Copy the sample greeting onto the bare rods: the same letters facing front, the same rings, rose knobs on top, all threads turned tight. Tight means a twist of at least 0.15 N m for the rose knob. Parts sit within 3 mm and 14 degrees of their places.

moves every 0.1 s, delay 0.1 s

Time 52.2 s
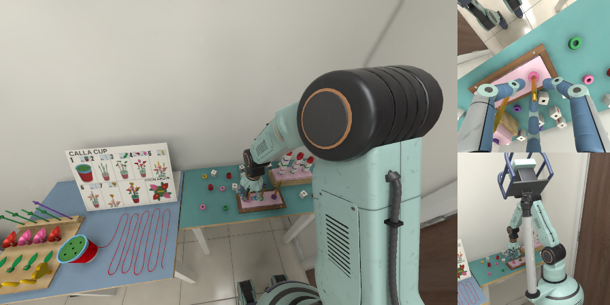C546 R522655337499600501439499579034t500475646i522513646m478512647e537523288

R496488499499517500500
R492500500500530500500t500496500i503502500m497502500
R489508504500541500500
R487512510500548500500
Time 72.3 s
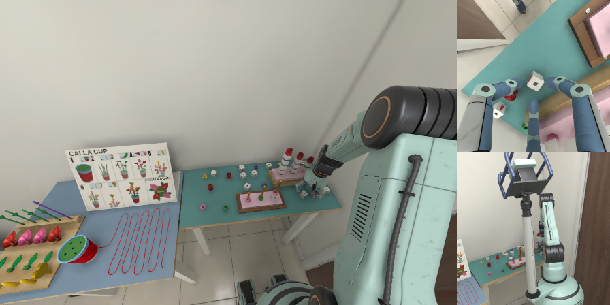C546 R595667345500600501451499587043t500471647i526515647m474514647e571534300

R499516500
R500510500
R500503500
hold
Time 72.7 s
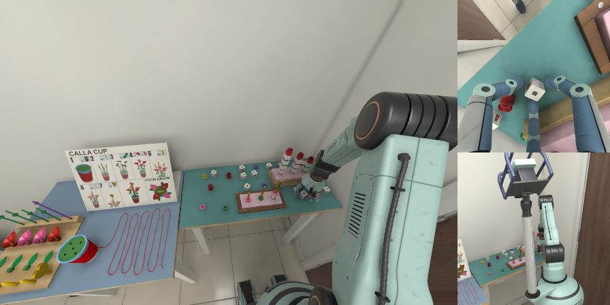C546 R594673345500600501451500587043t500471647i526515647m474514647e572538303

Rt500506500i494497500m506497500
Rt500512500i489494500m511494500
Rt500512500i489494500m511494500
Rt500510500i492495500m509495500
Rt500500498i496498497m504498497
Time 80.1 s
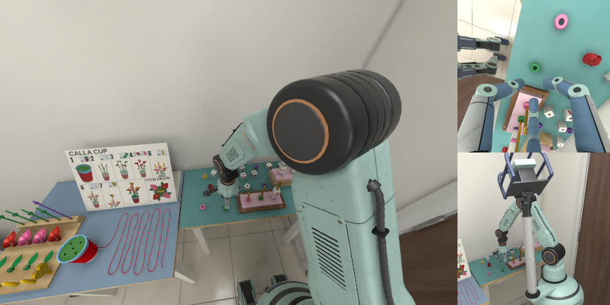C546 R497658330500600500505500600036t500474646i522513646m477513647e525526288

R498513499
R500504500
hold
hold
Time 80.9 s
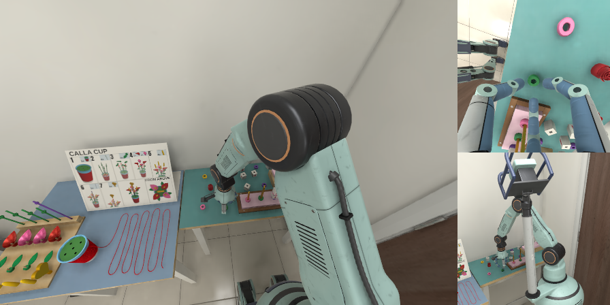C546 R495667330500600500506500600036t500474646i522513646m477513647e521531293

R500521500
R500513500
hold
hold
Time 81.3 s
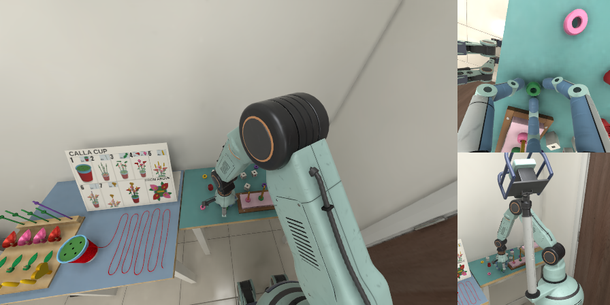C546 R495675329500600500506500600036t500474646i522513646m477513647e519536297

Rt500505500i495497500m505497500
Rt500511500i490494500m510494500
Rt500511500i490494500m510494500
Rt500501500i497499499m503499499
Rt500503497i494497496m506497496
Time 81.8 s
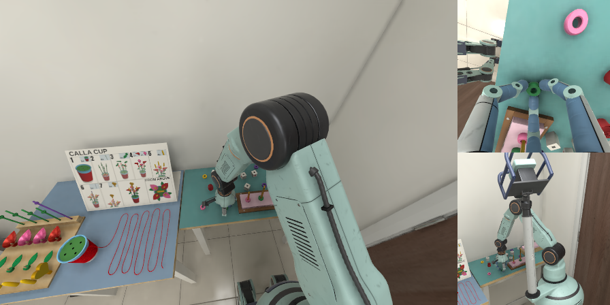C546 R495675329500600500506500600022t500481647i516509647m483510647e518536297

hold
Rt500506498i493496497m507496497
hold
hold
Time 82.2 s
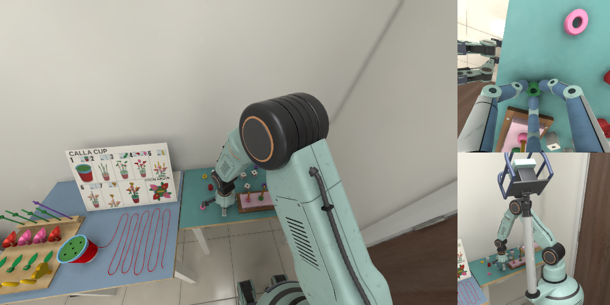C546 R495675329500600500506500600021t500481646i516509646m484509646e518536297

hold
hold
R500492500
R502481500
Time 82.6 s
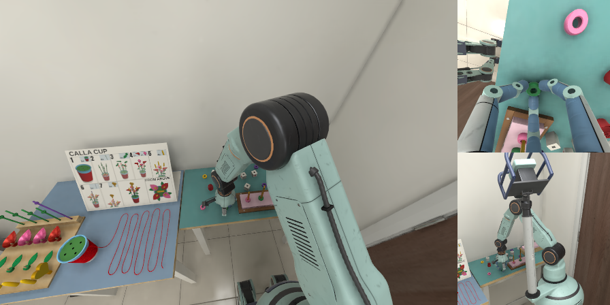C546 R495675329500600500506500600021t500481646i516509646m484509646e518536297

R508468501
R516457503
R526454505
R536454507500501500500
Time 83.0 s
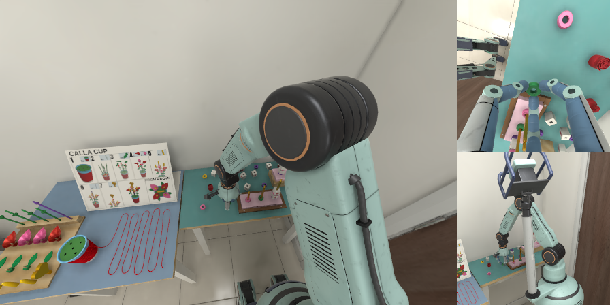C546 R498662330499600500506500600021t500481646i516509646m484509646e525527290

R543458508
R547462509500500500500
R549466510
R551468510
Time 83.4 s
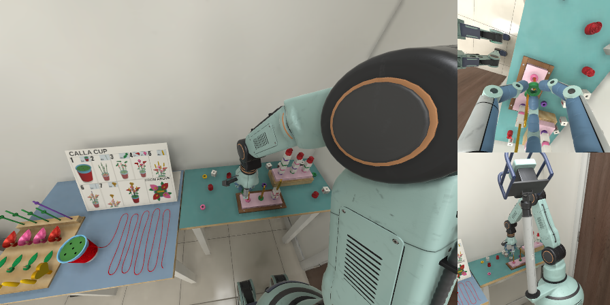C546 R519642334498600501506499600021t500481646i516509646m484509646e538517278

R553472510
R555475511
R552481510
R547486510
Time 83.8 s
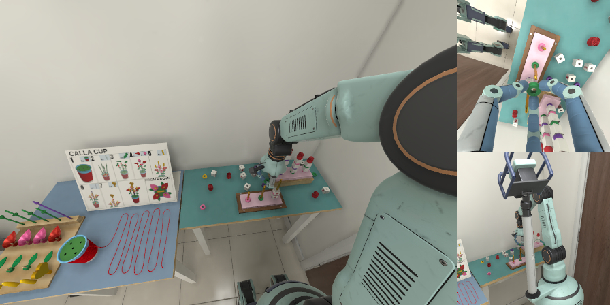C546 R541630338498600501506499600021t500481646i516509646m484509646e546513271

R535494507
R522501505
R510503502
hold
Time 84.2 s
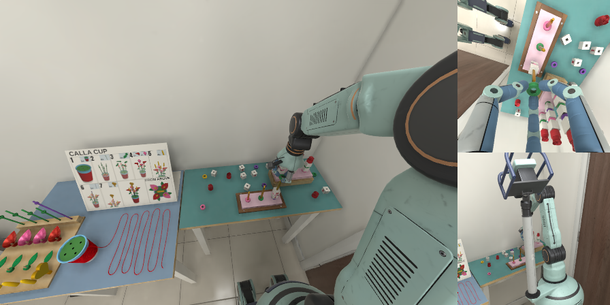C546 R555628340499600501506499600021t500481646i516509646m484509646e550513271

R500501500
hold
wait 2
R500504501
R500508502
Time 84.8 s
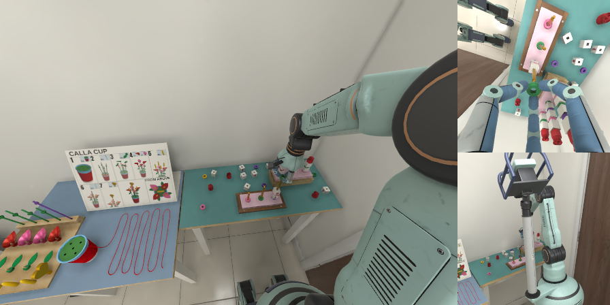C546 R555628340499600501506499600021t500481646i516509646m484509646e550513271

R500510501
R500512500
R500519500
R500526501
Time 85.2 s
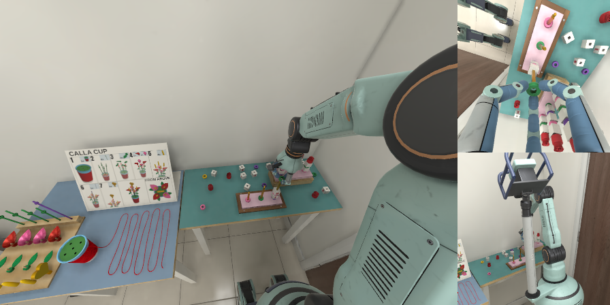C546 R555632341499600501506499600021t500481646i516509646m484509646e550514274

R500532501
R500535500
R501530500
R501521500t500504498i496497498m505497498
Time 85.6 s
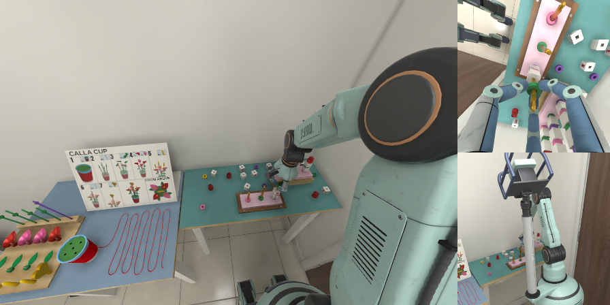C546 R555645341499600501506500600021t500481646i516509646m484509646e550519283

R500510500t500501499i498499499m502499499
R500503500t500499500i501501500m499501500
Rt500497500i503502500m497502500
Rt500495500i504503500m496503500
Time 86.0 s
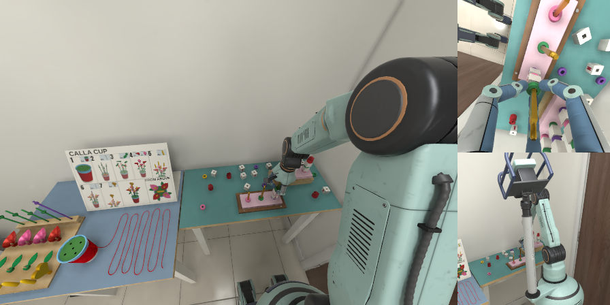C546 R555651341499600501506499600023t500480646i517509647m483509647e551521287

Rt500495500i505503500m495503500
Ri503502500m497502500
hold
hold
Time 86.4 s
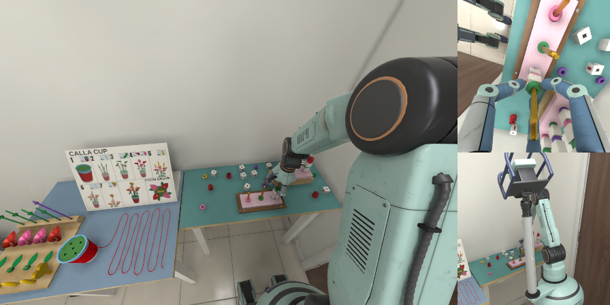C546 R555651341499600501506499600034t500475646i522512647m478513647e551521287

hold
R500492500
R500482500
R500468500
R500458500
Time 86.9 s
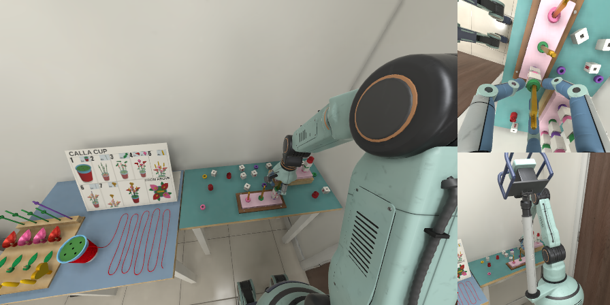C546 R555647341499600501506499600034t500475647i522512646m478513647e551519284

R500459500
R498469500500501500500t500499500i501501500m499501500
R492486505501502501500
R484501511501504501500t500497500i503502500m497501500
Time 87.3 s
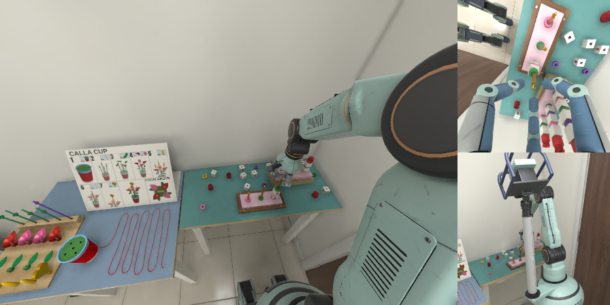C546 R555632341499600501506499600035t500475647i522512646m478513647e550514274

R475514521501506502500
R468521530502507503500m498501500
R466525537502507503500
R466527540502507504500
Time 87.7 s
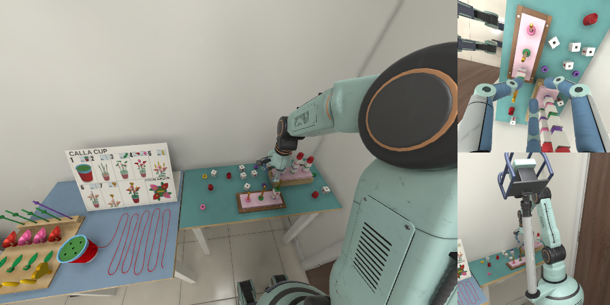C546 R545635349497600503515497599041t500472647i524514647m476514647e548517281

R467528541502507504500
R469528541502507503500
R470529541502506503500
R472531542503506503500
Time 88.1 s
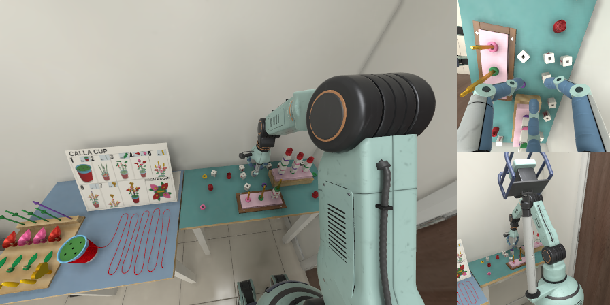C546 R531647367493600506525496597041t500472647i525514647m475514647e542529298

R476532540502505503500
R480531535502504503500
R487526523502503502500
R493519513
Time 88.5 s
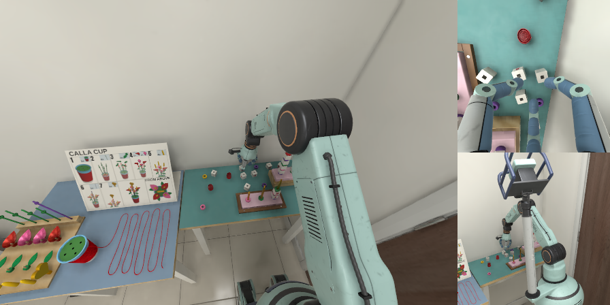C546 R521659382490599507532496595041t500472647i525514647m475514647e538545311

R498509506
R500503502
hold
hold
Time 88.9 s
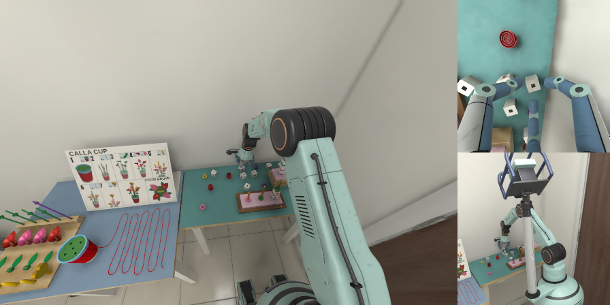C546 R518665388489599509534495594041t500472647i525514647m475514647e536550315

hold
R501506500
R501513500
R501517500
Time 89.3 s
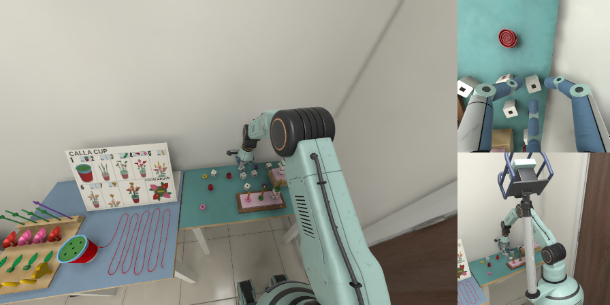C546 R518667388489599509534495594041t500472647i525514647m475514647e536551315

R500517501
R500512500
hold
hold
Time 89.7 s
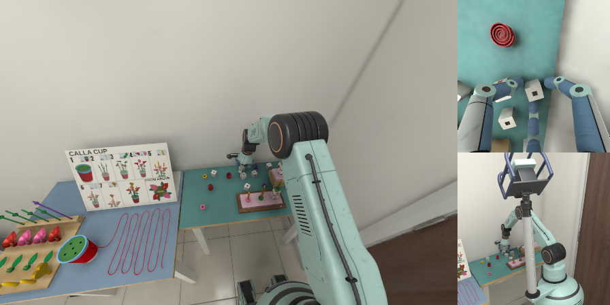C546 R518673388489599509534495594041t500472647i525514647m475514647e536555317

Rt500506500i495497500m505497500
Rt500512500i490494500m510494500
Rt500512500i490494500m511494500
Rt500511500i490494500m510494500
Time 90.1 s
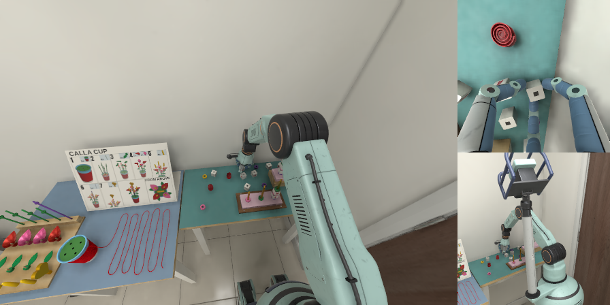C546 R518673388489599509534495594029t500479647i520511647m480511647e536555317

Rt500502498i496498497m504498497
Rt500504496i494496495m506496495
hold
hold
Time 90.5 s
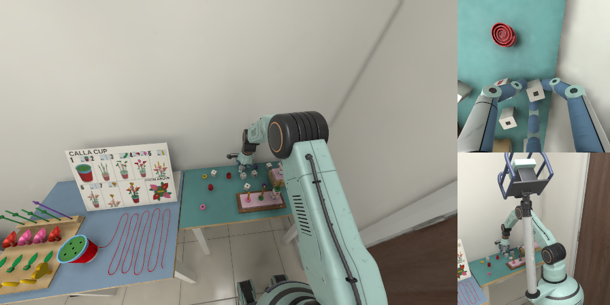C546 R518673388489599509534495594028t500479647i519511647m481511647e536555317

Ri495497498
hold
hold
R500493500
R500484497
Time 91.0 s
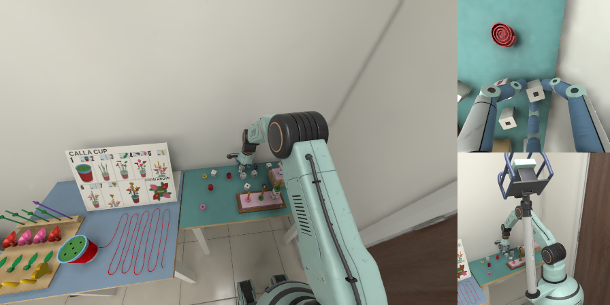C546 R518673388489599509534495594028t500479646i519511646m481511646e536555317

R501476487500502500500
R502470476500503500500
R503467464500504500500
R504468455500506500500
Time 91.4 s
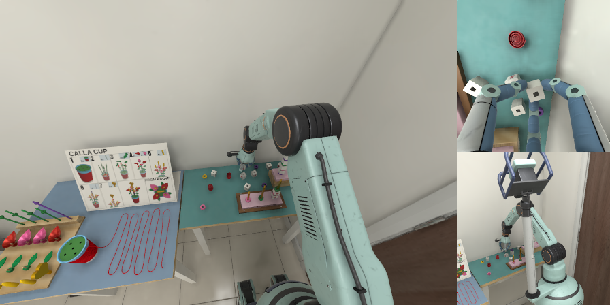C546 R519665384489599510535495593028t500479646i519511646m481511646e537545311

R504471451499507500500
R504473450499508500500
R504475448499509500500
R504476448499510500500
